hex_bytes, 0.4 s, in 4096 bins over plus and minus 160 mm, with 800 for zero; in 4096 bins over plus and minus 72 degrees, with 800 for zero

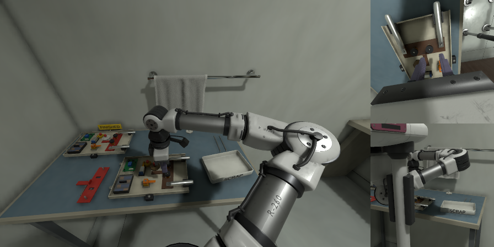R -84 423 322, 1 100 0, 12 0 -99, 34. Base. Camera 520, 0 56 83, 100 0 0

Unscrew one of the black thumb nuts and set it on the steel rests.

8277BB99880280180FB0E800800800
